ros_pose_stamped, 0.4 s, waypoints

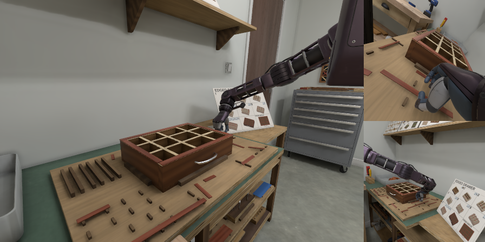R 498 -213 58, -18 1 -98, -1 100 1, 13, tips 14 22 90, 14 58 92, 5 36 62, -9 33 56, -18 33 50. Base. Camera 73 471 322, 71 -66 -25, -68 -73 0
pose: {position: {x: 0.4977, y: -0.2126, z: 0.0576}, orientation: {x: 0.005, y: -0.996, z: -0.003, w: 0.089}}
gripper: {position: 0.0128}
thumb: {thumb_x: 0.0141, thumb_y: 0.0216, thumb_z: 0.0901}
index: {index_x: 0.0145, index_y: 0.0577, index_z: 0.0917}
middle: {middle_x: 0.0055, middle_y: 0.0363, middle_z: 0.0621}
ring: {ring_x: -0.0086, ring_y: 0.0334, ring_z: 0.0556}
little: {little_x: -0.0182, little_y: 0.0330, little_z: 0.0499}
base: {forward: 0.0000, left: 0.0000, turn_left: 0.000}

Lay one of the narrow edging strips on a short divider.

pose: {position: {x: 0.4977, y: -0.2121, z: 0.0212}, orientation: {x: 0.008, y: -0.996, z: 0.002, w: 0.088}}
thumb: {thumb_x: 0.0141, thumb_y: 0.0214, thumb_z: 0.0901}
index: {index_x: 0.0145, index_y: 0.0575, index_z: 0.0910}
middle: {middle_x: 0.0055, middle_y: 0.0363, middle_z: 0.0619}
ring: {ring_x: -0.0087, ring_y: 0.0336, ring_z: 0.0557}
little: {little_x: -0.0180, little_y: 0.0330, little_z: 0.0499}
